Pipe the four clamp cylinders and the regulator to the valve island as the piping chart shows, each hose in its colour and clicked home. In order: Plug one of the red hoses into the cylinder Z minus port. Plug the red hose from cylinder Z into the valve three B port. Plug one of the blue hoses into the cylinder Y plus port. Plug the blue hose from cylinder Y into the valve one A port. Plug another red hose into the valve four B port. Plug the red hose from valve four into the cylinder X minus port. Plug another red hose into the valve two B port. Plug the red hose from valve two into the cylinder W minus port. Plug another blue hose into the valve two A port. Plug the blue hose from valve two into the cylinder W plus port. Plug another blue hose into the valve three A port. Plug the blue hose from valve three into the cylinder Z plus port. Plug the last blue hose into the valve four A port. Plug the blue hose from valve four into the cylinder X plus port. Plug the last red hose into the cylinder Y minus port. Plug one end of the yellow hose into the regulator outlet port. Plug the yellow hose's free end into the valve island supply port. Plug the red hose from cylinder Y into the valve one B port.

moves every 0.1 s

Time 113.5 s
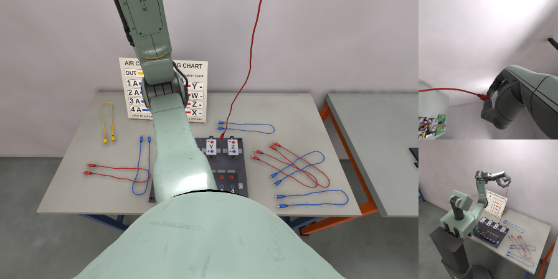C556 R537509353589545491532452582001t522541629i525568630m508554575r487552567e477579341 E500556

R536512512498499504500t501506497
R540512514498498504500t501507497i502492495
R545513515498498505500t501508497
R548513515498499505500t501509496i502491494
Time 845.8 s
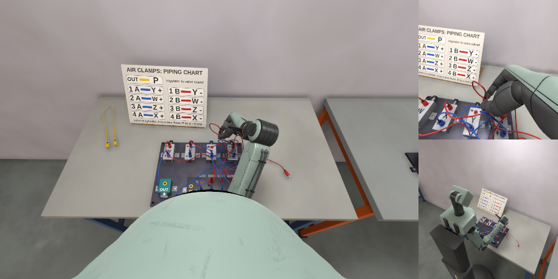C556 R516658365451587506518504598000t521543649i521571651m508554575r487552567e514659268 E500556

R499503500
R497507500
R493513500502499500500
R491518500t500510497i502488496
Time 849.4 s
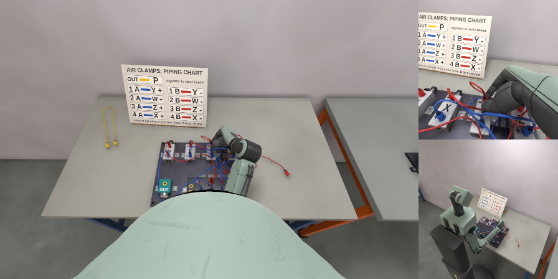C556 R508680366449585510518499598000t519543649i521569651m508554576r487552567e507662254 E500556

R500501500
hold
R500502500
R501503500
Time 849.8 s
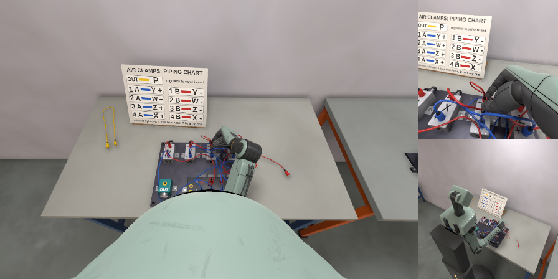C556 R508680367449585510518499598000t519543649i521569651m508554576r487552567e507662254 E500556

R501504500
R500505500
R500506500
R500506500
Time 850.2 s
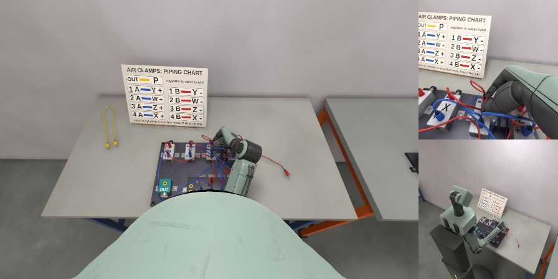C556 R509680367449585510518499598000t520543649i521569651m508554576r487552567e507662254 E500556

R500505500
hold
hold
hold
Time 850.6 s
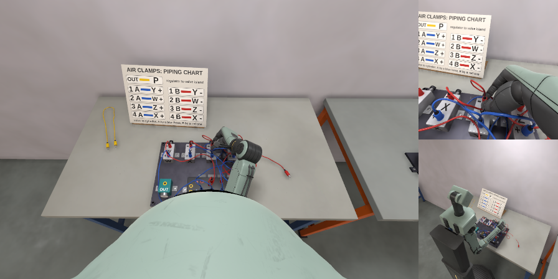C556 R509681367449585511518499598000t520543649i521569651m508554576r487552567e507662254 E500556

R499505500
hold
R499506500
hold
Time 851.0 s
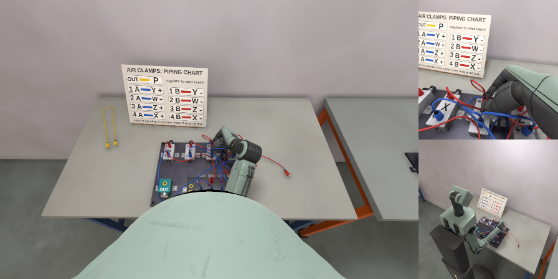C556 R509681367449585511518498598000t520543649i521569651m508554576r487552567e507662254 E500556

hold
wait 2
R499503500t501520493i503480492m500500501r500499501
R499500500t500510496i502490496m500500502r500498505
R499500501t499499499i500501499m500500507r500498507
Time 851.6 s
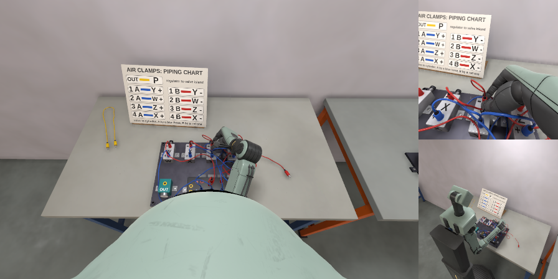C556 R509681367449585510518499598000t520543649i521569651m508554577r487551568e507662254 E500556

Rt500496500i500505500m500499508r500496509
R499499500t500496500r500498508
R498497500t500496500i499504500m500500503r500499506
R498497500m500500503
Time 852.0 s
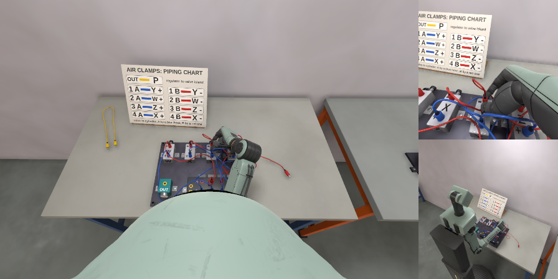C556 R508680367449585510518499598005t519539648i521574650m508553585r487548579e507662254 E500556

R498497500i499500500
Rt500498501m500500503
Ri500499500m500500502
Rm500500502
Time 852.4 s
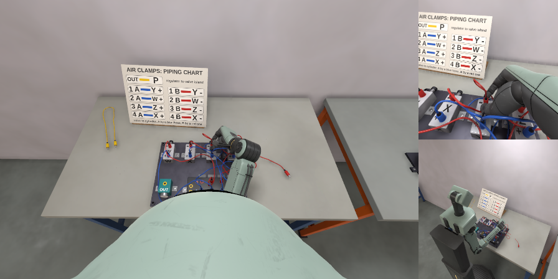C556 R508680367449585510518499598007t519537649i521573650m508553589r487548580e507662254 E500556

hold
Rt500503500i500498500m500500501
Rt501507500i501495500
Ri501495500
Rt500506500i501494500
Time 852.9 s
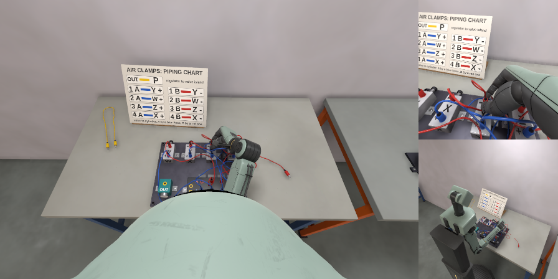C556 R508680367449585510518499598002t519541649i521571651m508553589r487548580e507662254 E500556

Rt500509497i501491497r500500499
Rt502523492i504477492m500500497r500500497
Rt504535485i506465484m500500496r500500496
Rt505538483i507463482
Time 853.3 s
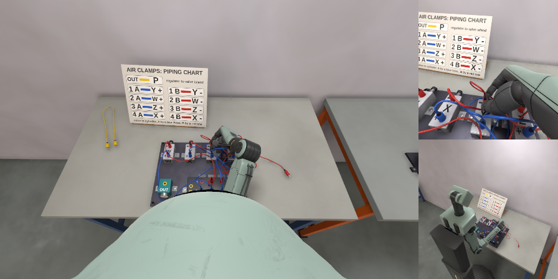C556 R508680367449585510518499598000t519543649i523569651m508553586r487548577e507662254 E500556

Rm500500496r500500496
Rm500500496
Rr500500497
Rm500500496r500501497
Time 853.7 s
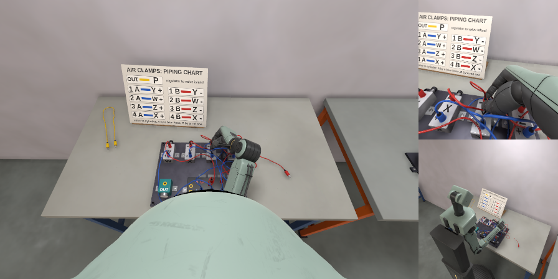C556 R508680367449585510518499598000t518543649i522569651m508553582r487548573e507662254 E500556

hold
Rm500500496r500501497
R500502500
R500504500m500501497r500501497
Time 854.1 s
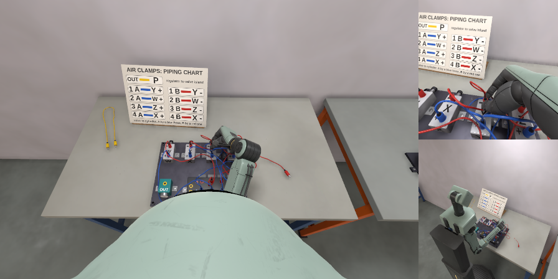C556 R508680367449585510518499598000t518543649i522568651m508553578r487550570e507662254 E500556

R500506500
R500508500
R500511500m500500499r500502499
R499512500
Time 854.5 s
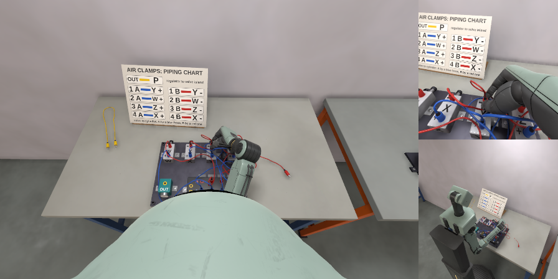C556 R508680368449585511518498598000t520543649i522569651m508554576r487551567e507662255 E500556

R499512500
hold
hold
hold
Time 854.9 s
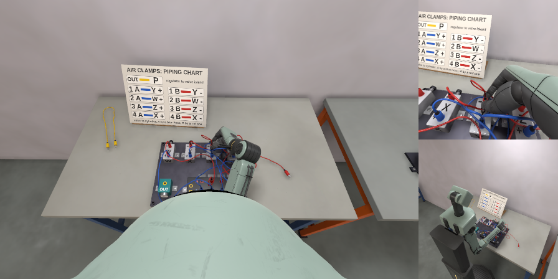C556 R508681367449585511518498598000t520543649i522569651m508554576r487552567e507662255 E500556

R499503500t504533486i506468485m500500501r500499501
R499499501t502517493i503483492m500500502r500498505
R499499501t501498498i500502498m500500507r500497509
R500499500t500492500i499509500m500499508r500500508
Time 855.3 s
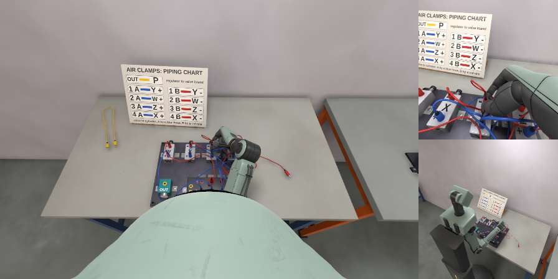C556 R508681367449585510518499598001t519542648i522569650m508554578r487550572e507662254 E500556

R501496500t501492500i499510500r500499507
R502494500t500492501i498509501r500499505
R505490499t500494500i499503500m500500503
R508484499t500497500
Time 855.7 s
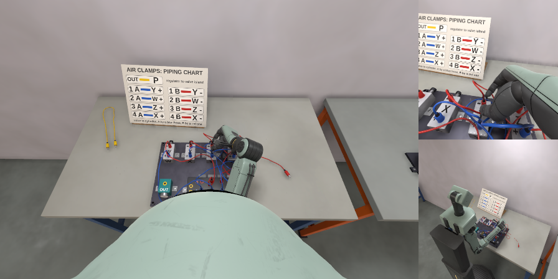C556 R509678367449585510518499598014t519533649i520579650m508553585r487549580e508662255 E500556

R510475498t500501500i500499500m500500503
R511469497m499500503
R512468498i500499500
R510471499
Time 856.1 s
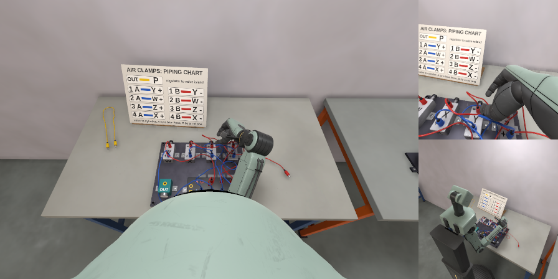C556 R514664366449585511518499598012t519534649i520578650m508553589r487549580e511661261 E500556

R507478499t500501500m500500501
R505486499
R502493500
hold
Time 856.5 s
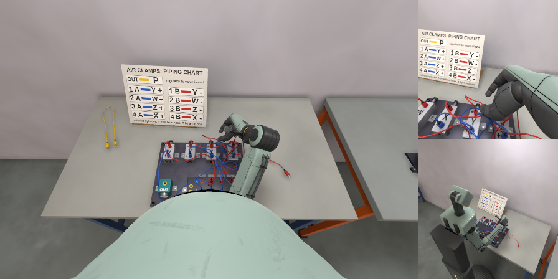C556 R516659365449585510518499598012t520535649i520578650m508553590r487549580e513660264 E500556

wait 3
Rt500498500i500502500
Rt500489502i499514502
Rt499472503i498530502
Rt500460500i499539499
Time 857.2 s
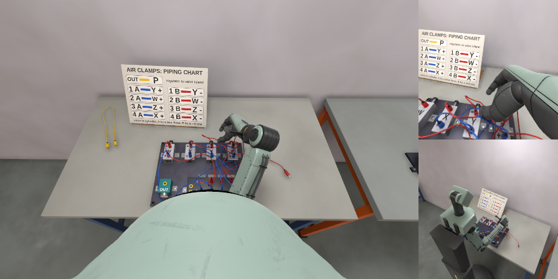C556 R516659366449585510518499598030t519524651i519592652m508553590r487549580e513660264 E500556

Rt500463497i500533496
hold
hold
hold
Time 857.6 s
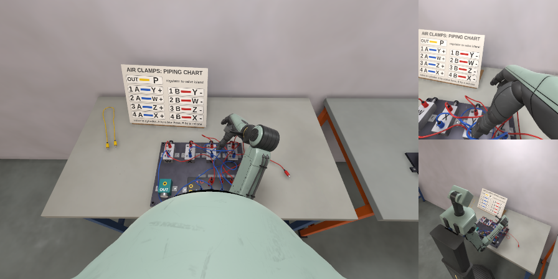C556 R516659366449585510518499598082t519488648i519625648m508553590r487549580e513660264 E500556

hold
R494500500500501499500t500505501i500499500
R486501500500502499500t500508501i500496501
R475502501499504498500t501511501i500493502
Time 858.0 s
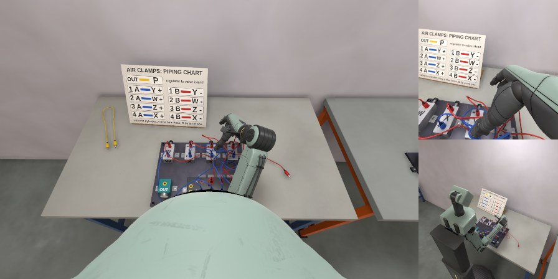C556 R514659366450586511519499598079t519490648i519624649m508553590r487549580e511660263 E500556

R466502501499505497500t500511500i500491501
R459502502499506496500t500511500i500490501
R456503502499507496500t500511500i500490500
R454502502499507497500t500509499i500490500
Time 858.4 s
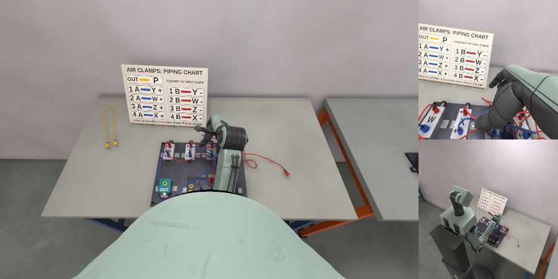C556 R496660367456589514528499596057t519505649i520611650m508553590r487549580e506661259 E500556

R453501502499506497500t501510493i500489498
R453500502499505497500t501511485i500489493
R452497503499505497500t502510482i501490487
R450495503499505498500t501505488i502491484
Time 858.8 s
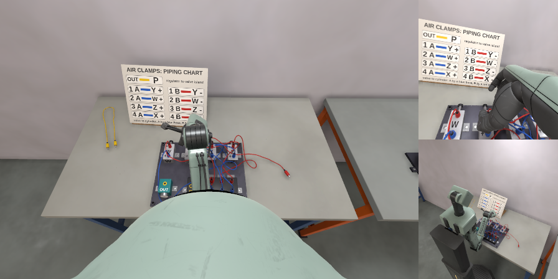C556 R475660368462591516537499593035t521520635i520596643m508553590r487549580e501661261 E500556

R448495502499505498500t501505493i502492487
R445494503499504498500t501507498i502491493
R442495503499504498500t501510499i502490498
R440497503498505497500t501509500i501494500
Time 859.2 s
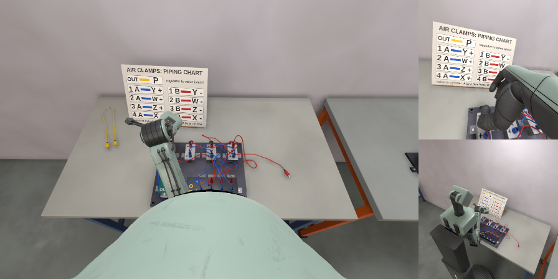C556 R454658369466592517543499590024t522526629i522586631m508553590r487549580e491658269 E500556

R440499503498505497500t500506500i500495500
R439501504498506497500t500501500i500496500
R440503503498506498500
R442503503498505498500t500500499i500498500
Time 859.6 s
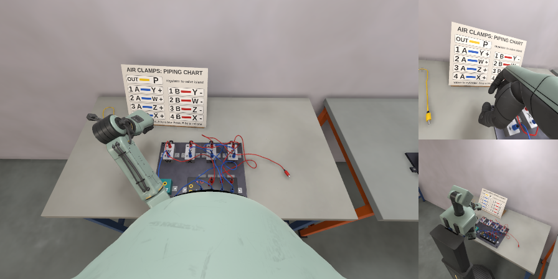C556 R427658370472595517552499586014t522533629i523579631m508553590r487549580e474652278 E500556

R449506503498505498500t500499499i500498499
R456510502499504498500t500505498i501494498m500500498r500500498
R465515502499503499500t500502500i500500499m500499500r500500499
R474519502499503499500t500503499i500498499m500500499
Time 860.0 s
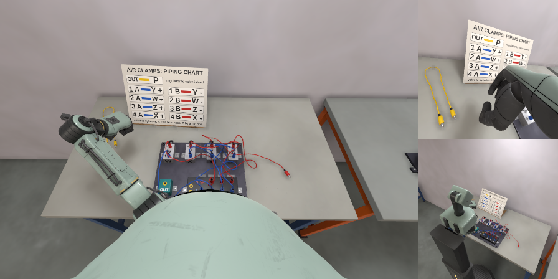C556 R404663371477596517558500581009t522535628i524575629m508552588r487549579e461645282 E500556

R481522501t500500501i500503501m500500501r500500501
R485524501500501500500i500502501
R487525501500501500500t500499501
R488525500499501500500
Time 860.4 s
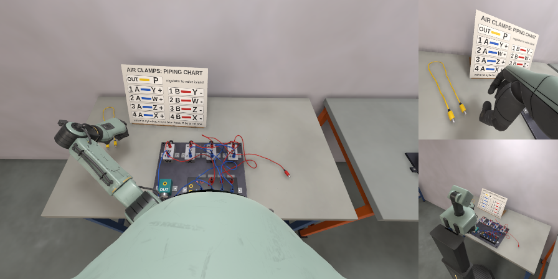C556 R396674372479596516561499580011t522535629i524578630m508552589r487549580e457642283 E500556

R489523500499501500500
R491518501500501500500
R493513501
R496509500500501500500
